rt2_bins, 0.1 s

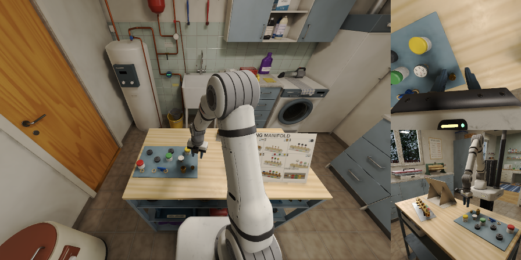R 499 138 97, 1 0 -100, -30 -95 0, 40. Base. Head 0 42. Camera 7 150 753, 74 0 -67, 0 -100 0

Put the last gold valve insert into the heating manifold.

0 119 134 125 128 128 128 161 128 128 128 128 128
